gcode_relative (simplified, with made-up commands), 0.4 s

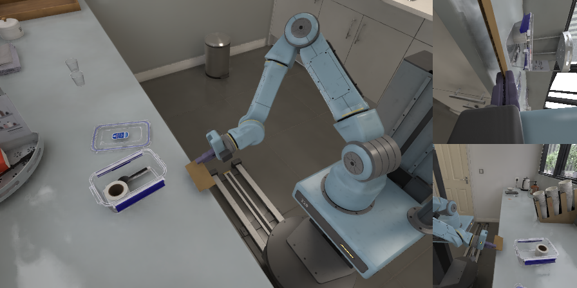R 444 -284 37, 96 -2 -28, 28 0 96, 1. Camera 682 217 714, -35 -59 -73, -87 49 2

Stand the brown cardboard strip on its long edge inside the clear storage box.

G91 G1 X5.0 Y0.9 Z21.9 A-0.2 B16.7 C-0.4 S0.3
